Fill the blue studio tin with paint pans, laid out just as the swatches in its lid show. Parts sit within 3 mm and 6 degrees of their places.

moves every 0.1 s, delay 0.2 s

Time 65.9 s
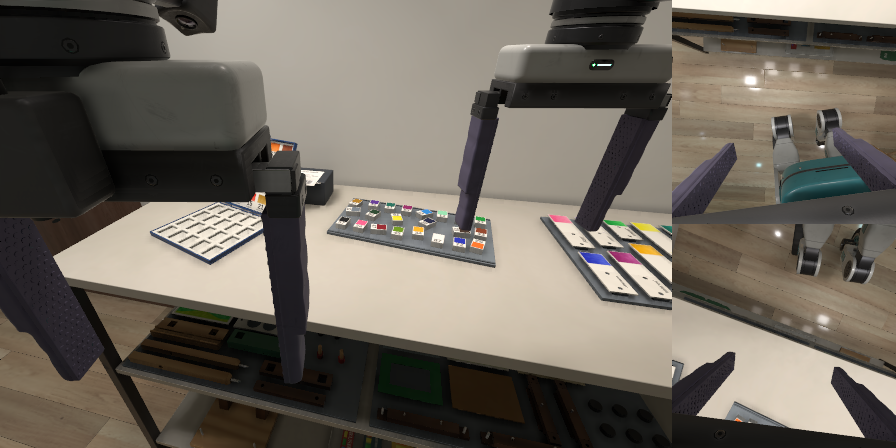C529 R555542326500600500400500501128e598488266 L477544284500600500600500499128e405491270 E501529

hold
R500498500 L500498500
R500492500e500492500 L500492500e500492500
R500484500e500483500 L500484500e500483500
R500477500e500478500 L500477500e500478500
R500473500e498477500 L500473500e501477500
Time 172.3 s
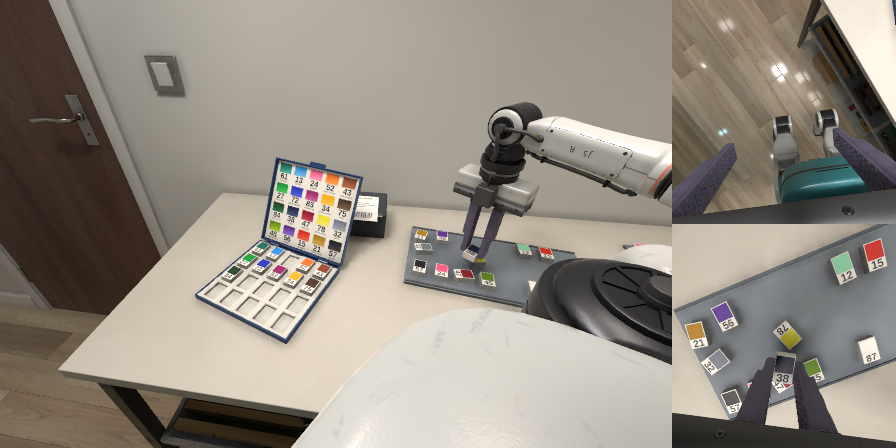C535 R568604375501600500569499428025e608539314 L442542240500600500557500582128e412489173 E445535

R436500495500495501500e475500535
R436500495500495501500e470500536
R435500495500495501500e465500536
R435500495500495501500
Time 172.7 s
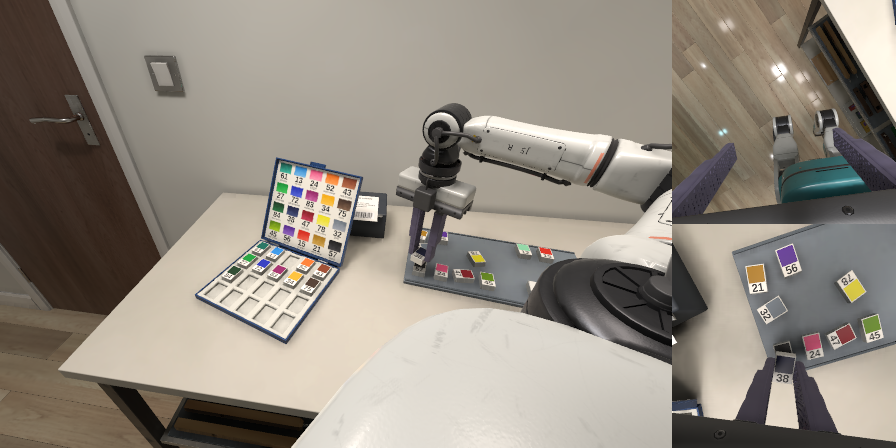C535 R539604372501600500575500434025e597539329 L442542240500600500557500582128e412489173 E445535

R436500495500495500500
R436500495500495500500
R436500495500495501500
R436500495500495501500
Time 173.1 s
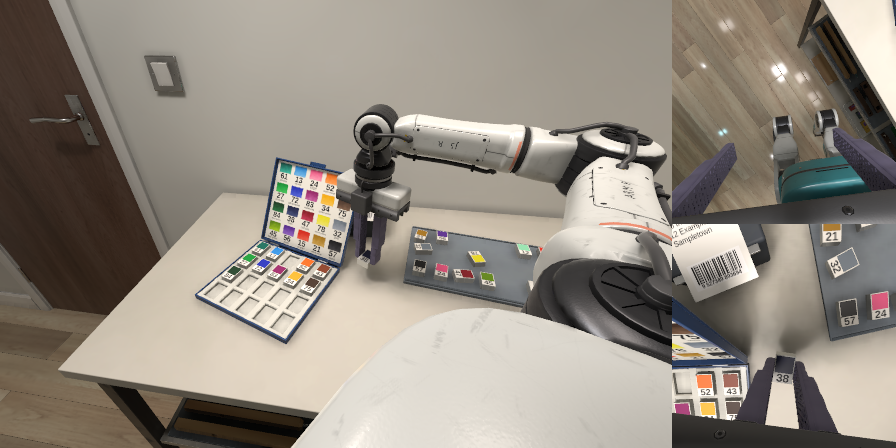C535 R511604370501600500580499440025e577539344 L442542240500600500557500582128e412489173 E445535

R436500494500495501500
R436500494500495501500e443499514
R437502495501495501500e442498510
R441505496501495501500e445500504
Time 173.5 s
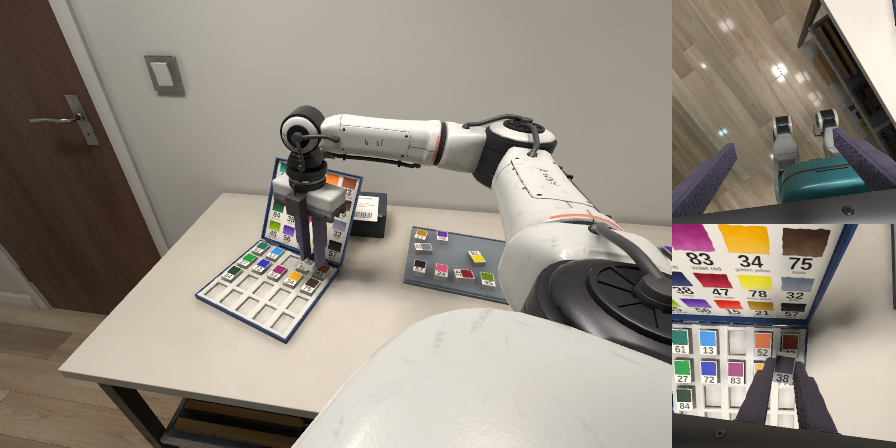C535 R483604367501600499584499446025e552540353 L442542240500600500557500582128e412488173 E445535

R448509496501495501500e451502500
R463510497
R480509499500498501500
R492506500
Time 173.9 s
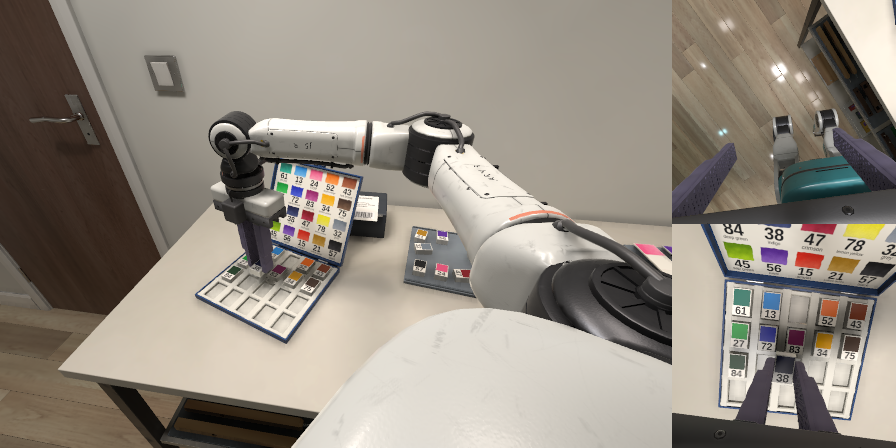C535 R459606365501600500588499452025e531540353 L442542240500600500557500582128e413489173 E445535

hold
hold
hold
hold
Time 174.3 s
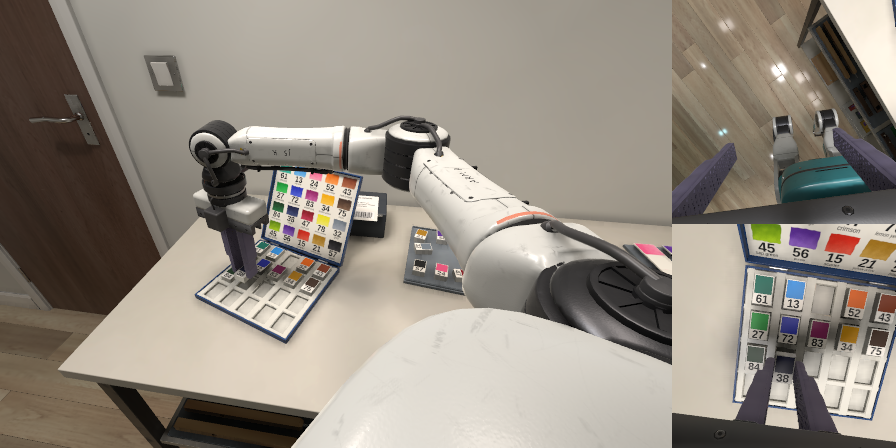C535 R455609365500600500588500453025e529541353 L442542240500600500557500582128e412489173 E445535

hold
R500504501
R500509501
R500511500
R500510500
R500509500
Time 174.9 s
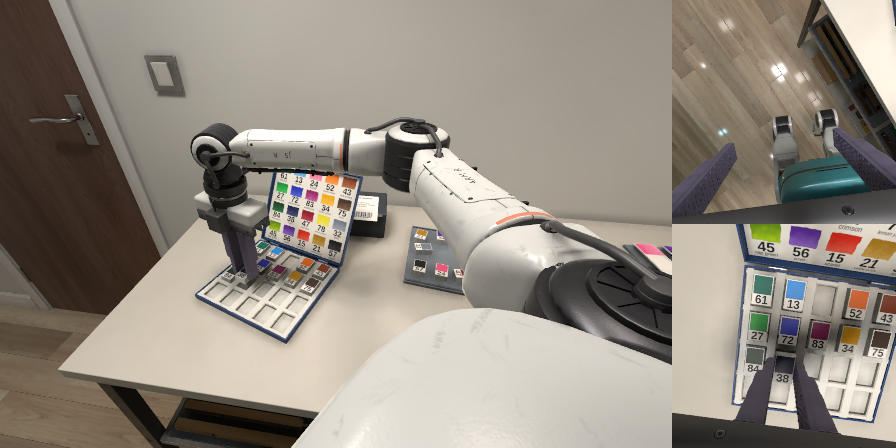C535 R455611365500600499588500453025e529542353 L442542240500600500557500582128e412489173 E445535

R500507500500500500510
R500504500501500500505
hold
hold
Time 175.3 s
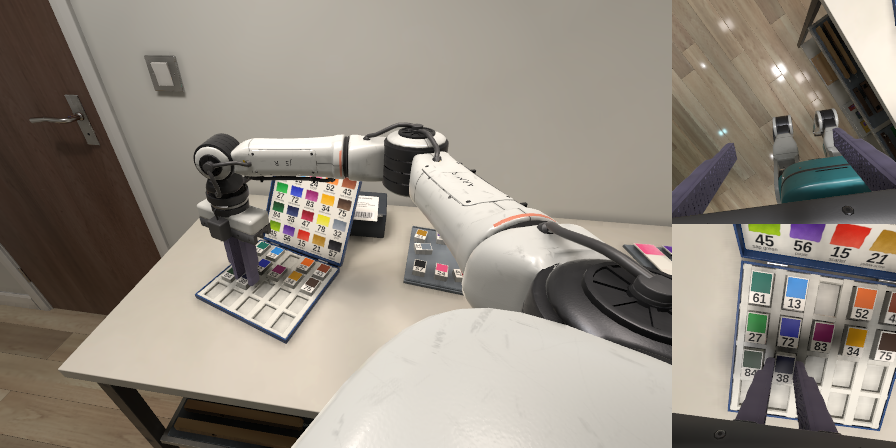C535 R455614365500600500588500453025e529543353 L442542240500600500557500582128e412489173 E445535

hold
hold
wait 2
R500493500
R503486500500499500500
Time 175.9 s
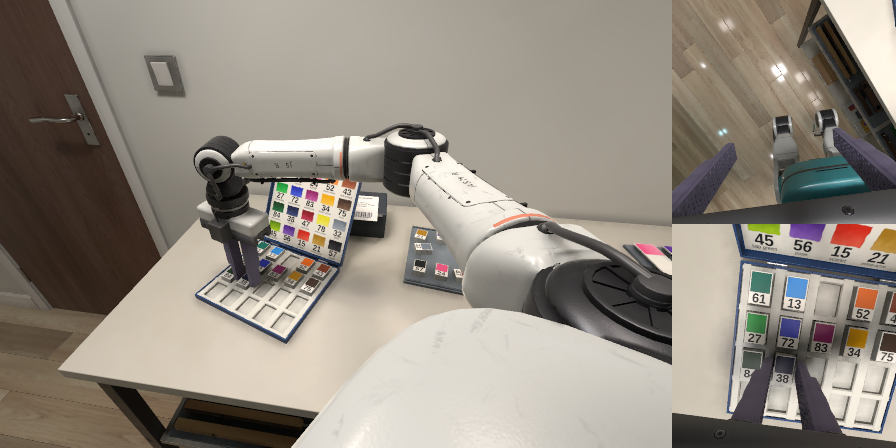C535 R455615365500600500588500453030e529543353 L442542240500600500557500582128e412489173 E445535

R512479500500495500500
R525476501500490499510
R541479501500482499500
R554487501499475500500
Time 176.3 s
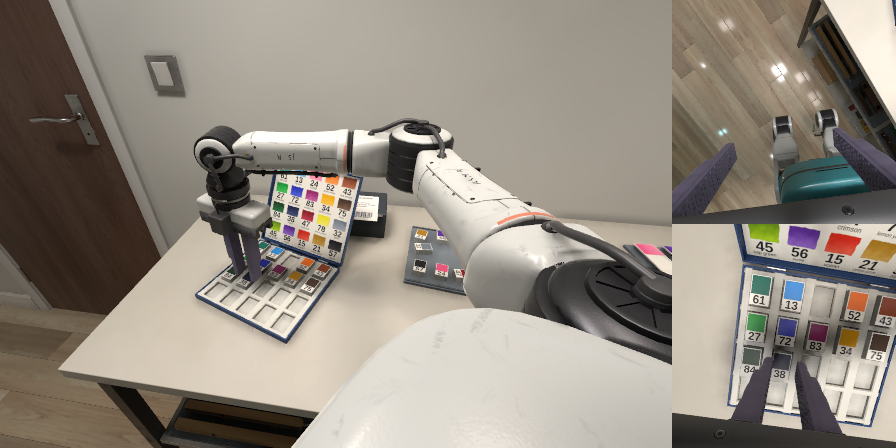C535 R459608365500600501591501458030e535540354 L442542240500600500557500582128e413489173 E445535

R560494501499471500500
R562498501499470500500
R562500501500469499500
R562500501500469499500
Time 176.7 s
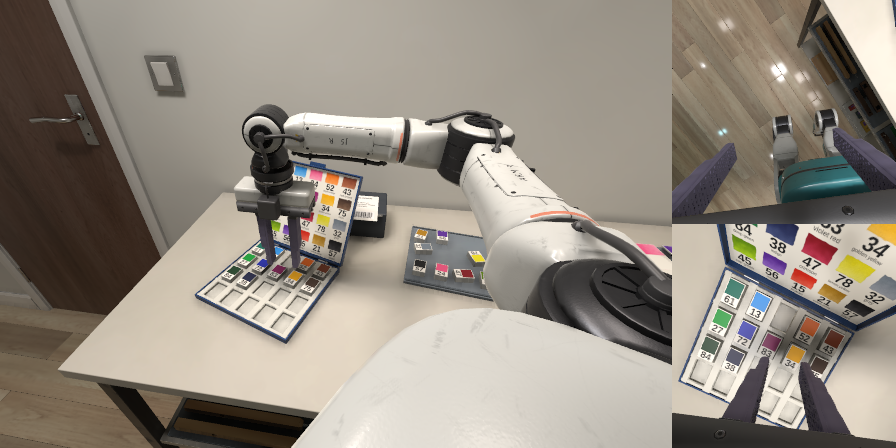C535 R482603366499600500600501495040e560539351 L442542240500600500557500582128e412489173 E445535

R562500501499469499500
R562501501499469499500
R562501502500469499500
R562500502500469499500e544500465
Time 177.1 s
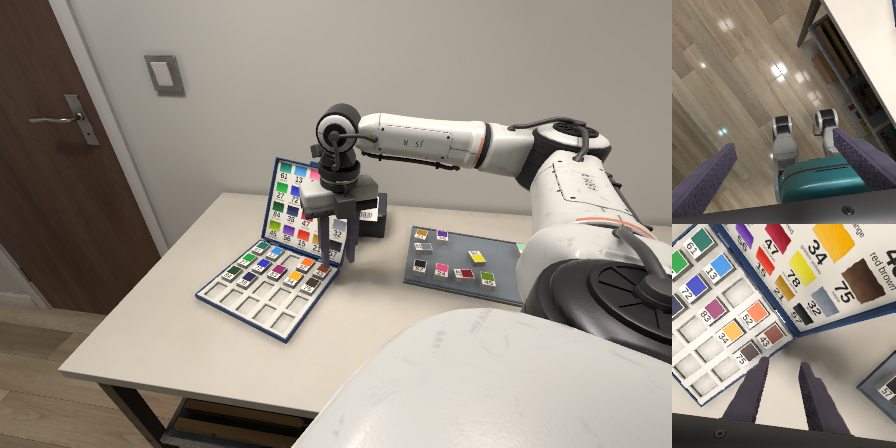C535 R509603366500600500592500540040e583539340 L442542240500600500557500582128e412489173 E445535

R562500501499469499500e540503463
R562500501499469500500e535502462
R562500501500469500500e532500460
R561502501500469499500e526500462
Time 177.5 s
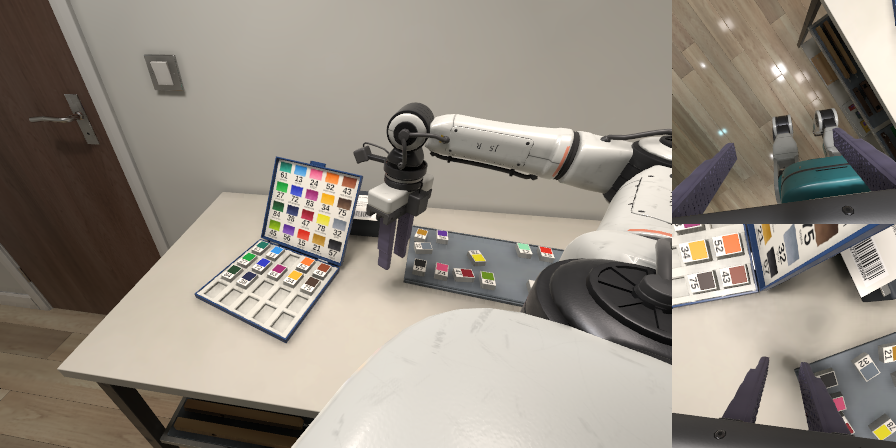C535 R537602367500600500564500577040e601539324 L442541240500600500557500582128e413488173 E445535

R556506501500471499500e520501467
R548509502500473499500e515501472
R534509501500480499500e509500482
R520508500500487499500e505500490
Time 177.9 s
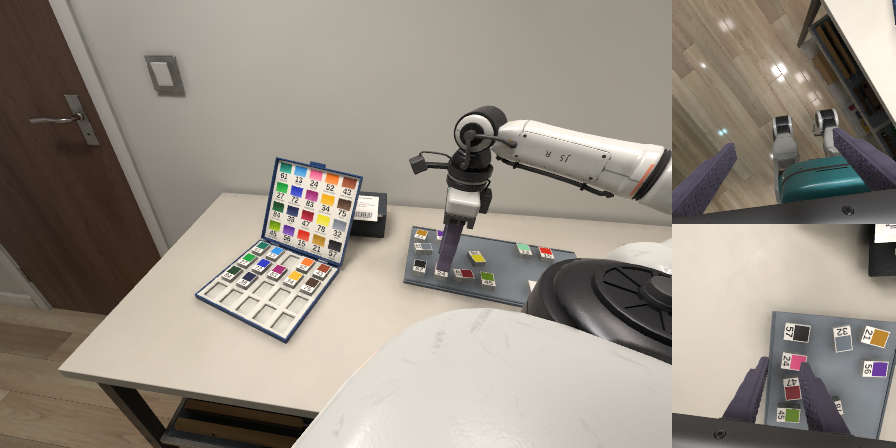C535 R562604367499600500525500597040e611540308 L442542240500600500557500582128e412489173 E445535

R509505501e501501495
R502502501500498500500
hold
hold
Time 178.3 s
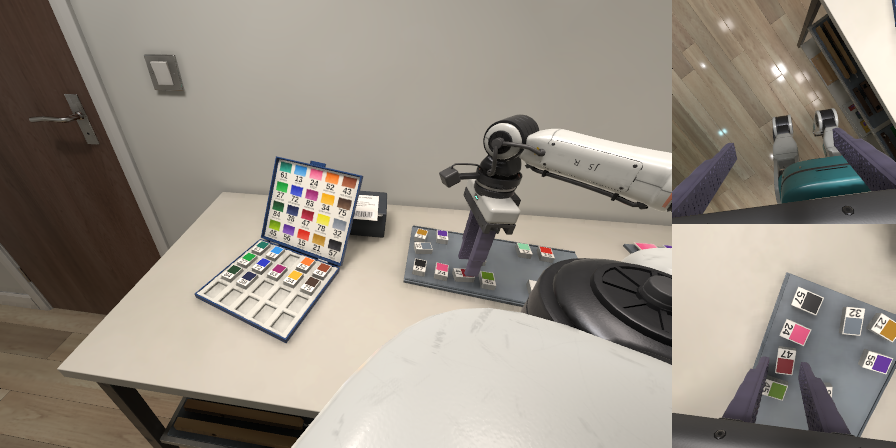C535 R570607368500600500508500600040e612540305 L442541240500600500557500582128e413488173 E445535

R499505500
R499510501
R500513501
R500512501
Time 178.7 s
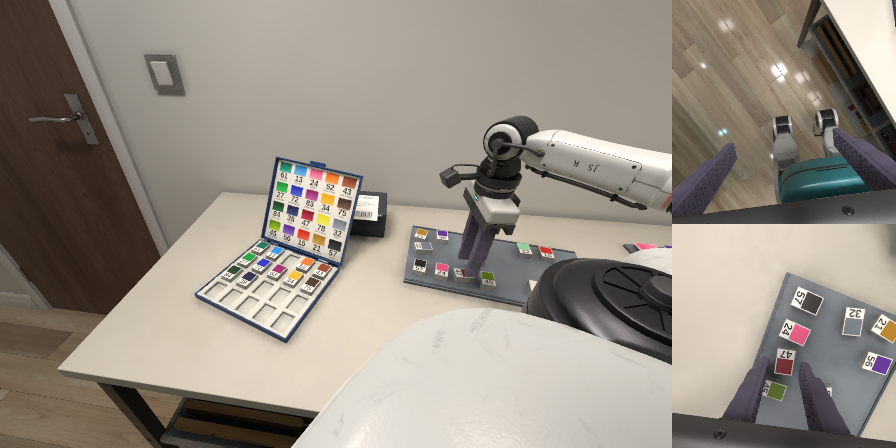C535 R569608368500600500508500600040e612540306 L442541240500600500557500582128e413488173 E445535

R500509500
R500505500
R500503500
hold
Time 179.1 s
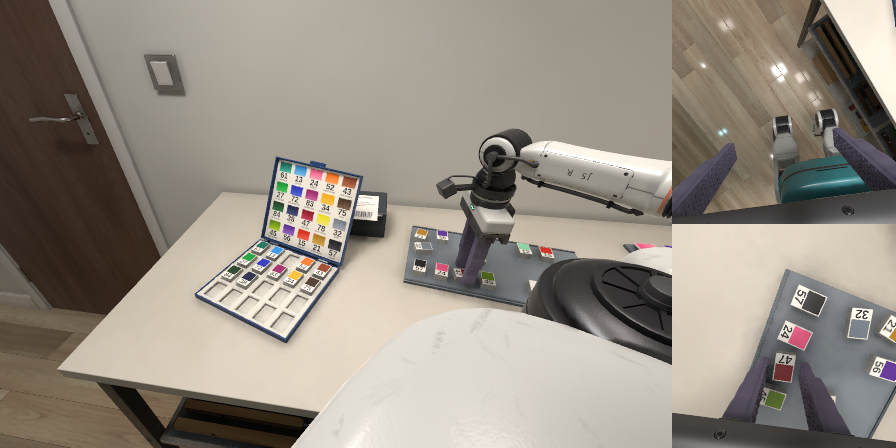C535 R569613368500600500508500600040e612540306 L442541240500600500557500582128e413488173 E445535

hold
R500499500500500500482
hold
hold
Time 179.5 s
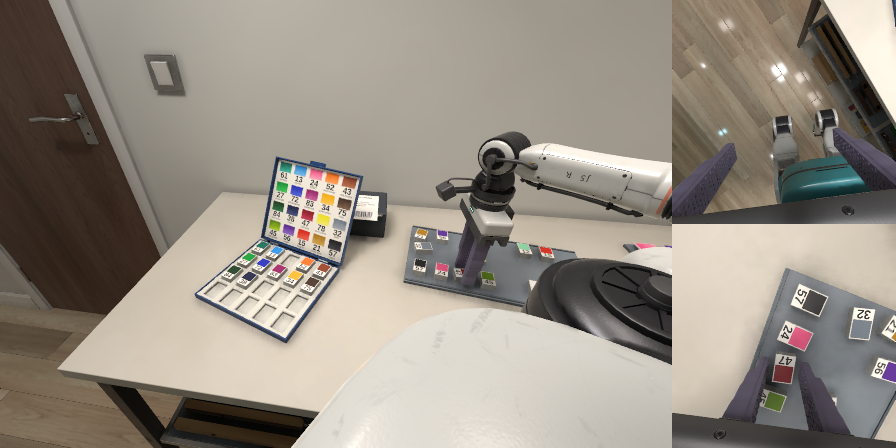C535 R569613368500600500508500600040e612540306 L442541240500600500557500582128e413488173 E445535

hold
hold
hold
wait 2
R500500500500500500494
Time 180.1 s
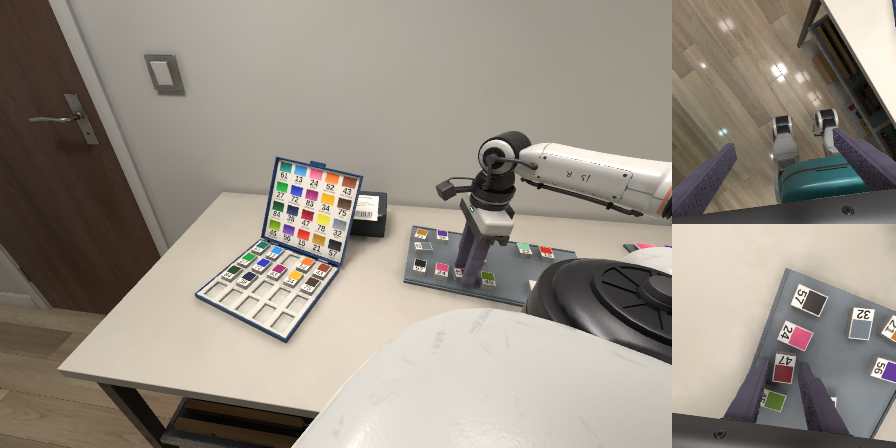C535 R569613368500600500508500600025e612540306 L442541240500600500557500582128e413488173 E445535

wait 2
R500494500
R499487500
R494484499e498501503
R485483499500498500500e498502506
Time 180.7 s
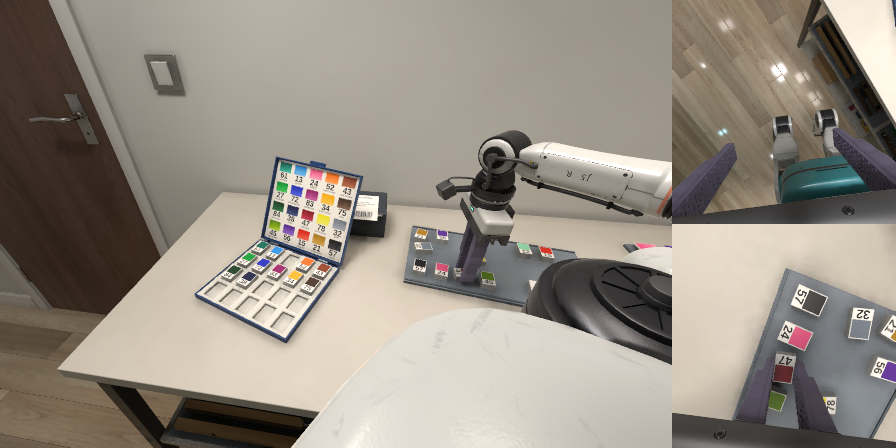C535 R569611368500600500508500600025e612539306 L442541240500600500557500582128e413488173 E445535

R470484498500493500500e492500517
R456488497500489499500e488500525
R446493496500485500500
R442498496500482500500
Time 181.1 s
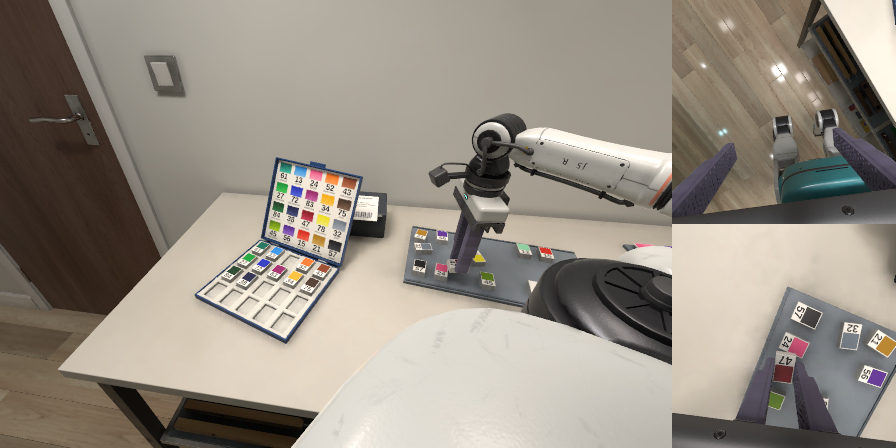C535 R560605367500600500501500600025e608540313 L442542240500600500557500582128e412489173 E445535

R440500496500481500500
R440500496500481501500
R441500495499481501500
R441500495500480501500
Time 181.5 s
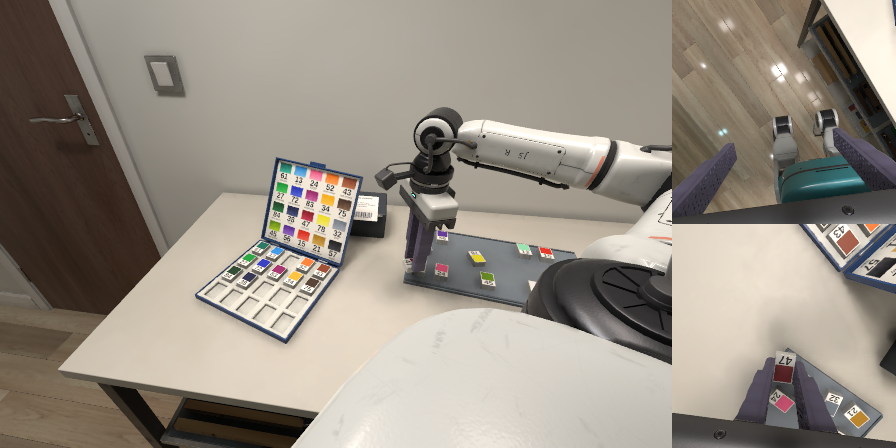C535 R534604365501600500474500597025e597539329 L442542240500600500557500582128e412489173 E445535

R440500496500480501500
R441500496500481501500
R441500496500481501500
R441500496500481501500e448498523 Le500500501
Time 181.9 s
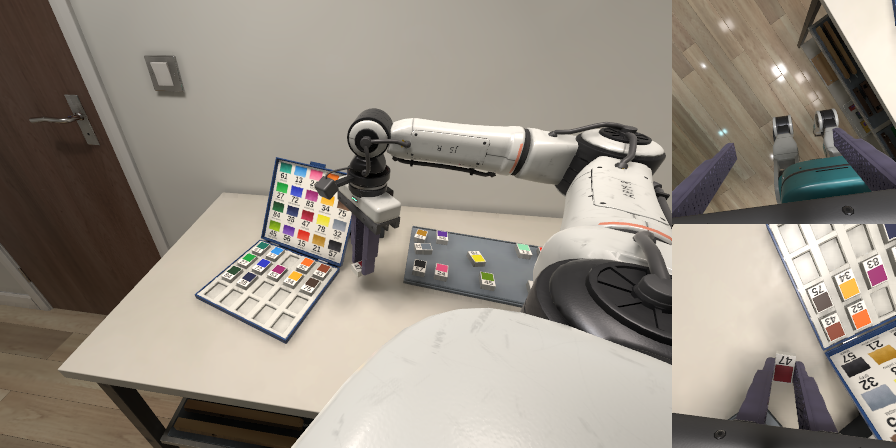C535 R508604363501600500447501585025e577540344 L442542240500600500557500582128e412489173 E445535

R440501496500481500500
R441502496501481501500
R447506496501482501500
R456509497501484501500
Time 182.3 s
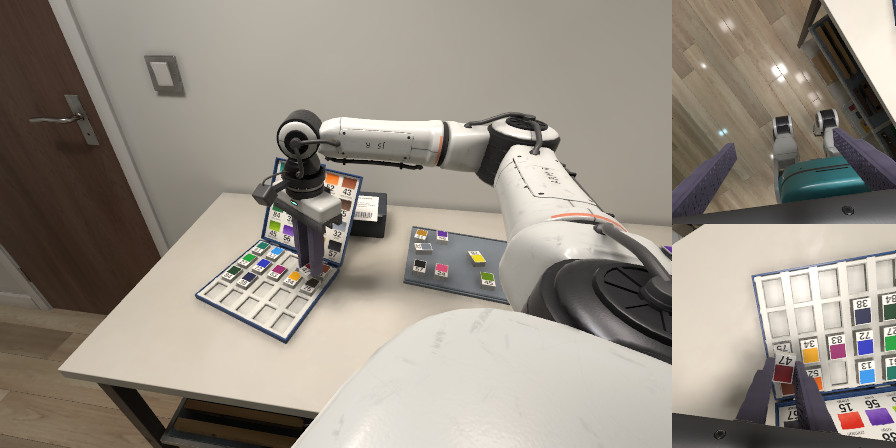C535 R482604362501600499425501566025e553539353 L442542240500600500557500582128e412489173 E445535

R470510498500488501500
R483508499500492501500
R492505499
hold
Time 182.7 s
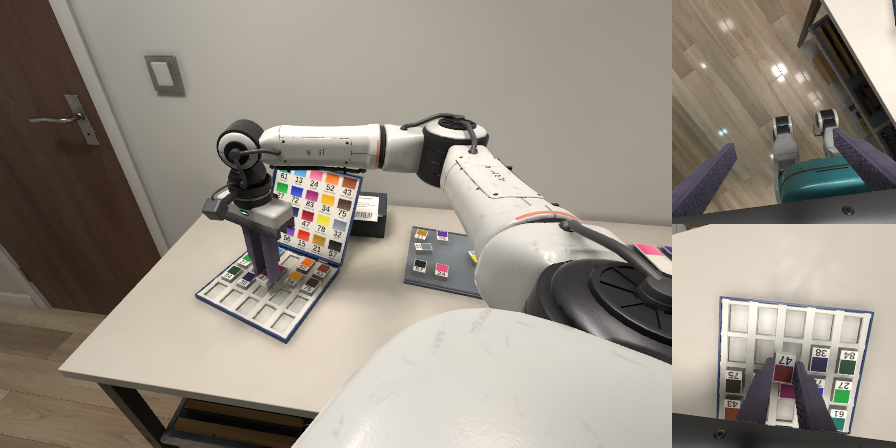C535 R466608360500600500412500548025e540541354 L442542240500600500557500582128e413489173 E445535

hold
hold
hold
R500504500
R501508501
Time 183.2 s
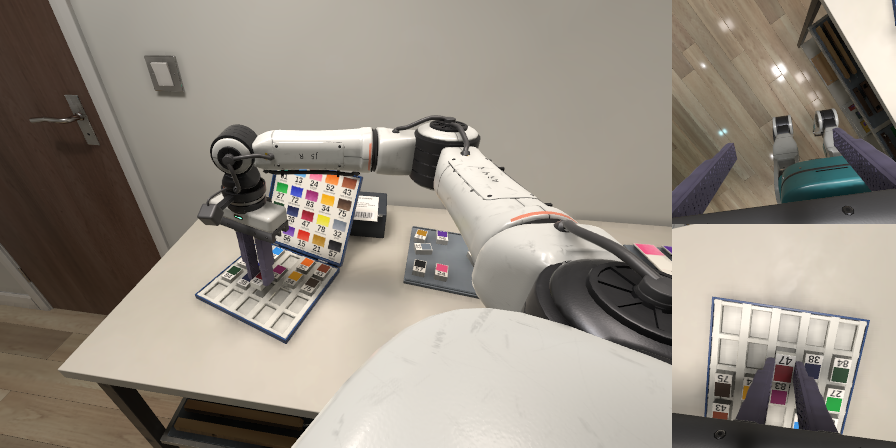C535 R464609360500600500412500547025e539541354 L442542240500600500557500582128e412489173 E445535

R501511501
R500510500
R499509499
R500507500500500500510
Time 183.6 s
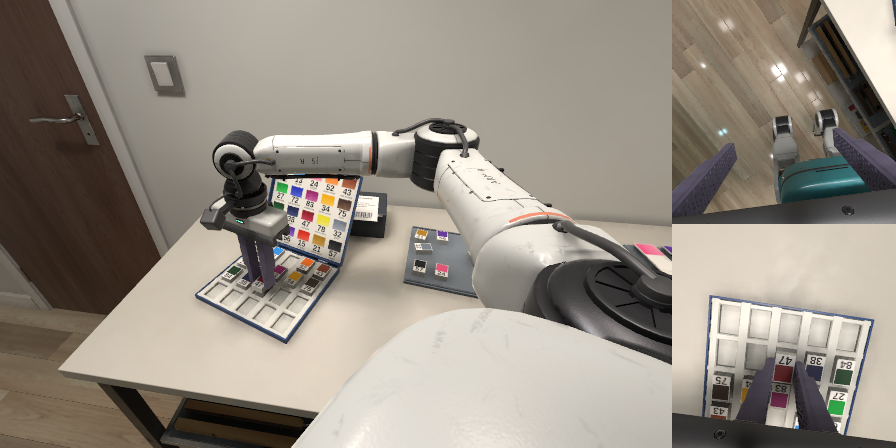C535 R465612360500600500412500547025e539542354 L442542240500600500557500582128e412489173 E445535

R500504500500500500505
hold
hold
hold
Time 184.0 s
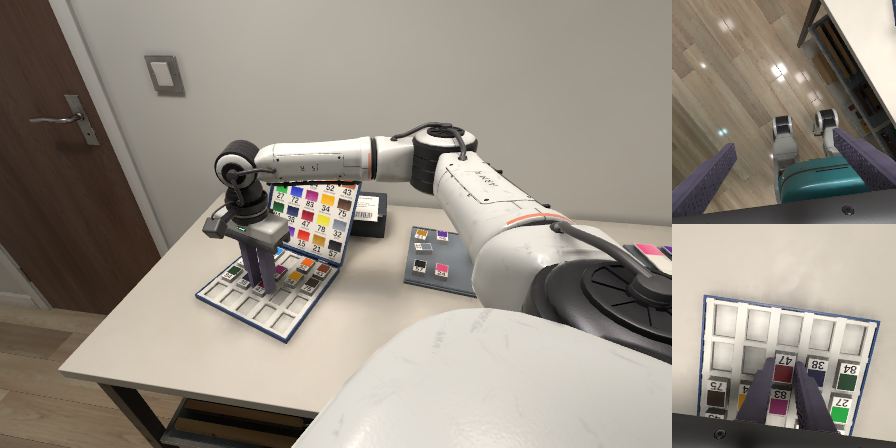C535 R464615360500600500412500547025e539543354 L442542240500600500557500582128e412489173 E445535

hold
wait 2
R500494500
R502486500
R511479501
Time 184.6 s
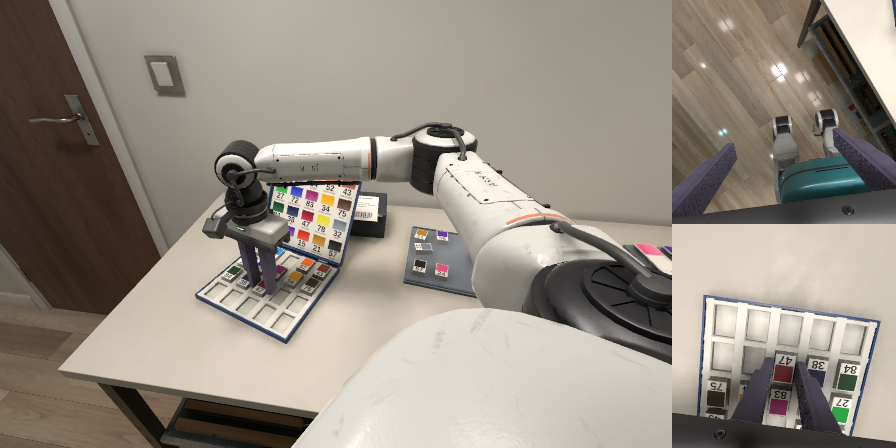C535 R464614360500600500412500547030e539543354 L442542240500600500557500582128e412489173 E445535

R522477503500499499506
R537480505
R549486506500498500500
R557493506500497500500
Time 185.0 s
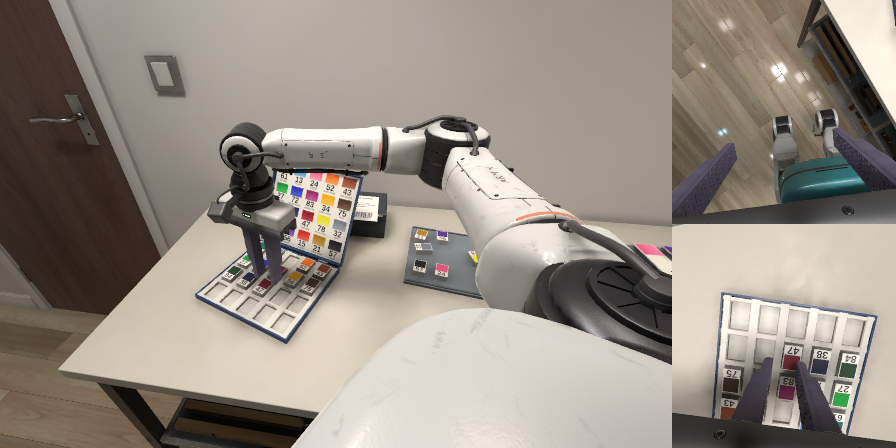C535 R471606361500600500411500546030e548540353 L442542240500600500557500582128e412489173 E445535

R559498506499497500500
R559500506499498499500
R558500506500498499500
R558500506500498499500
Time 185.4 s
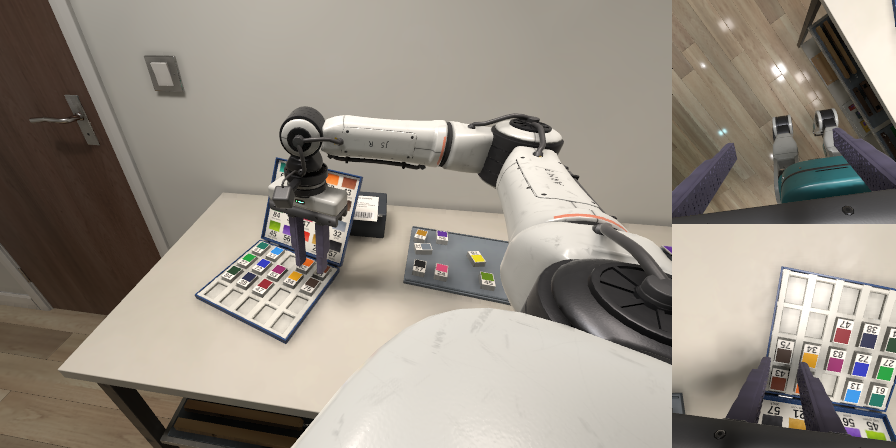C535 R496603364499600500410499543036e572539347 L442542240500600500557500582128e412489173 E445535

R559500507499498499500
R559500507499497499500e541502468 Le500500500
R559500507500497500500e537504466
R559501506500498500500e533503465
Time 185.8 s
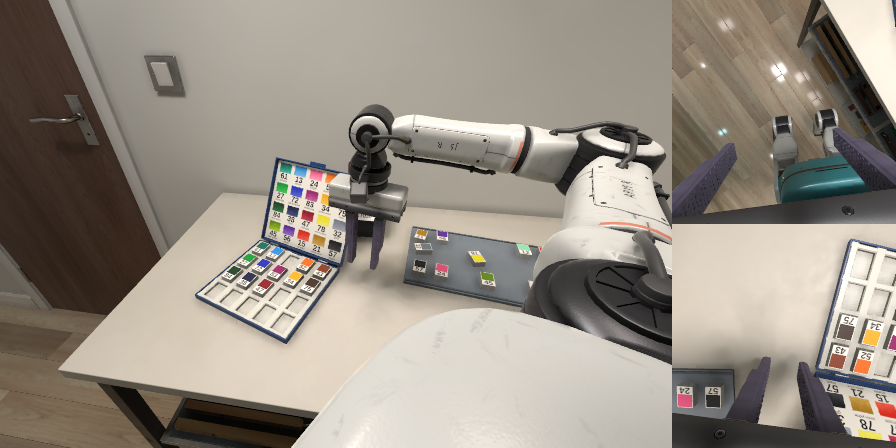C535 R522603367500600500408500540036e592539334 L442542240500600500557500582128e412489173 E445535

R558502506500498499500e528501466
R552506506500498499500e521500471
R544509505500498499500e516499476
R531509504e509500484
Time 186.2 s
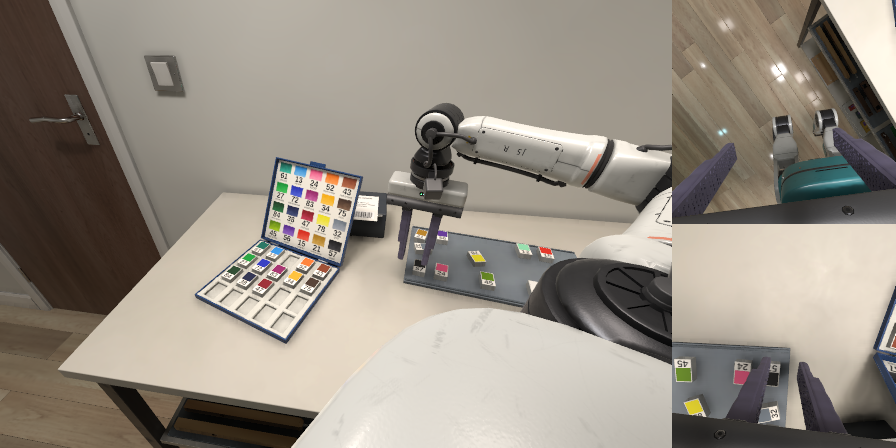C535 R547603369499600500407499536036e605540319 L442542240500600500557500582128e412489173 E445535

R518508502500499499500
R507505501
hold
hold
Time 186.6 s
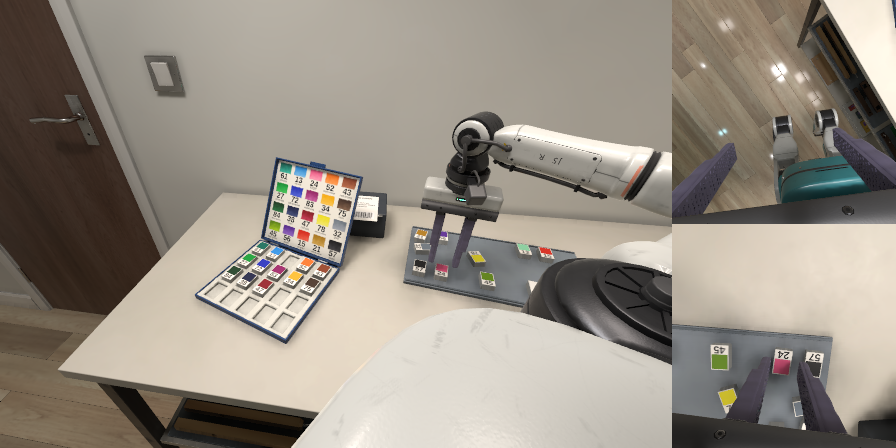C535 R559607370500600500406500534036e608540314 L442542240500600500557500582128e412489173 E445535

R500505500
R499510500
R499513501
R500512501
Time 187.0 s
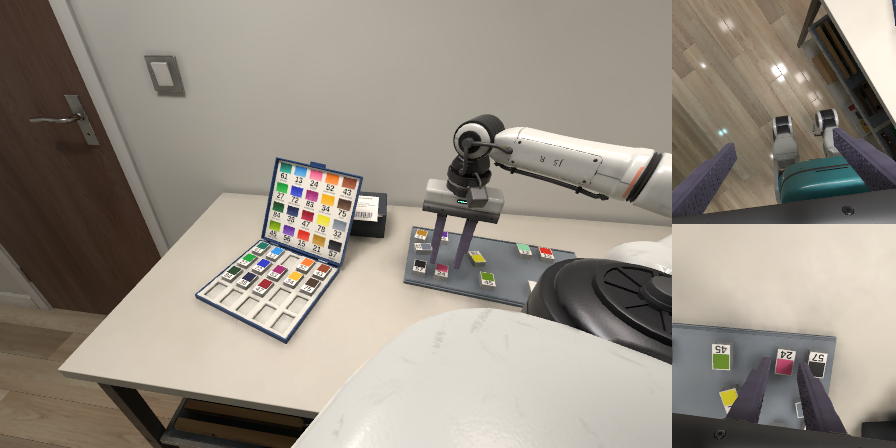C535 R559609371500600500406500534036e608540314 L442542240500600500557500582128e412489173 E445535

R500509500
R500506500
hold
hold
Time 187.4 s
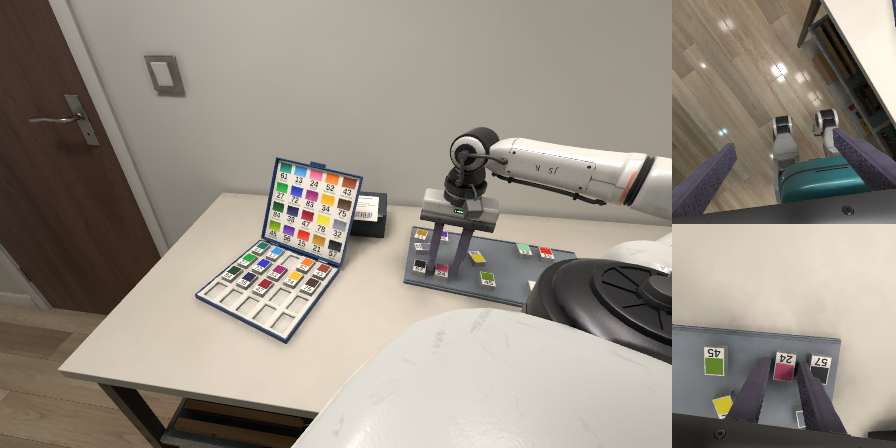C535 R559613371500600500406500535036e608540314 L442542240500600500557500582128e412489173 E445535

R500500500500500500486
hold
hold
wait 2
R499499500500500500494
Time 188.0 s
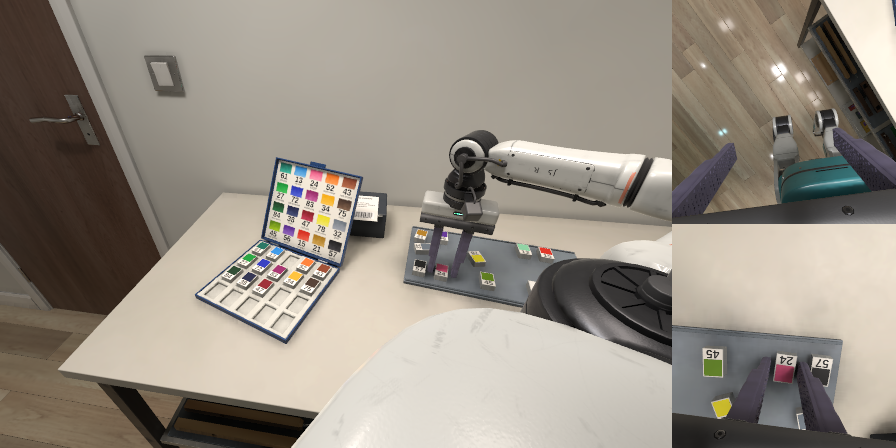C535 R559614371500600500406500535025e608540314 L442542240500600500557500582128e412489173 E445535

hold
R500500500
hold
hold
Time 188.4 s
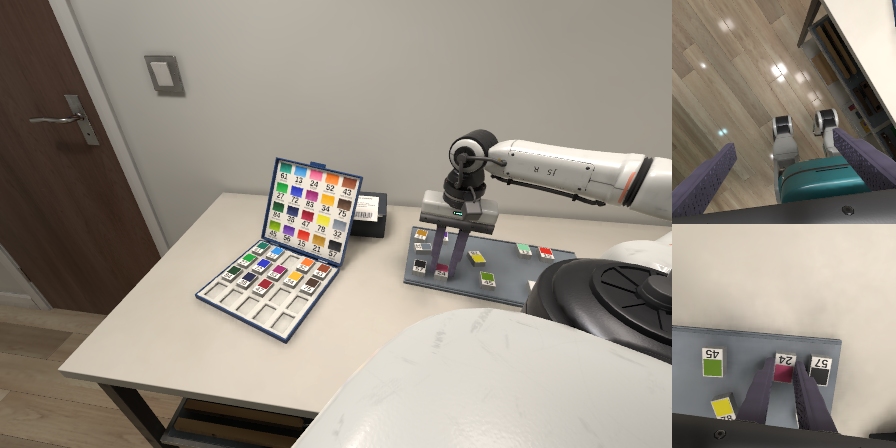C535 R559614371500600500406500534025e608540315 L442542240500600500557500582128e412489173 E445535

hold
R500494500
R499486500
R495477498e499502502
R488471497500501500500e497502506
R474471496e492501514
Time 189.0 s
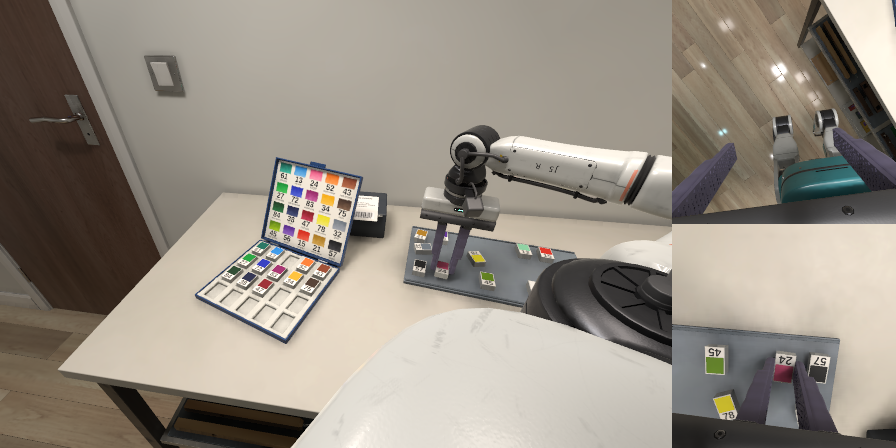C535 R558610371500600500406500535025e608540314 L442542240500600500557500582128e412489173 E445535

R462476494500501500500e486500522
R452486495500502500500
R445494496500503500500
R442499498
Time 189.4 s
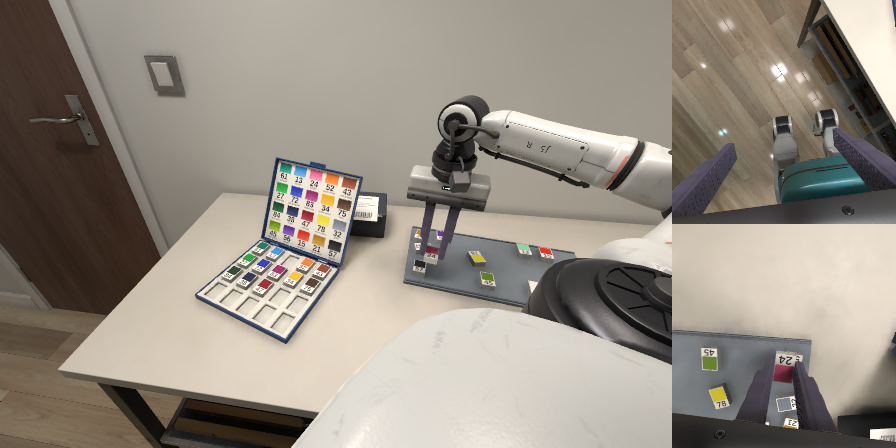C535 R545598369500600501407500536025e602540323 L442542240500600500557500582128e412489173 E445535

R441500501500502501500
R441500505500503501500
R442500508500503501500
R442500511500502501500
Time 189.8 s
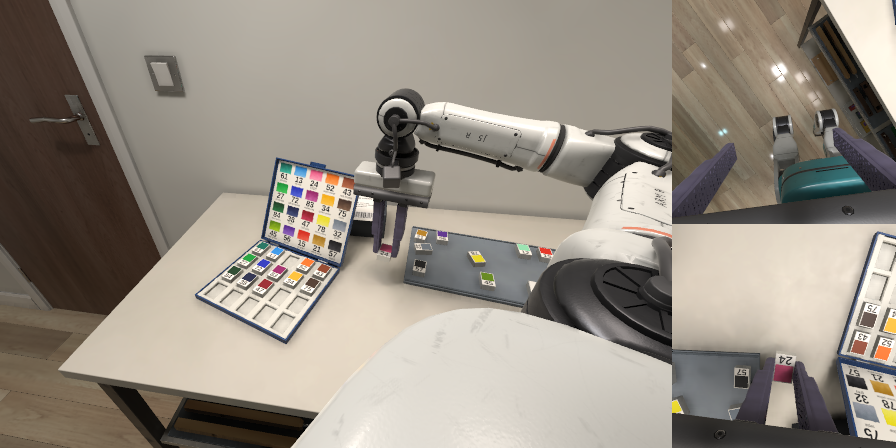C535 R520598368501600500408501540025e585539339 L442542240500600500557500582128e412489173 E445535

R443501514500502501500
R445505517501503500500e448499519 Le500500499
R448510519e450499514
R456516518501502501500
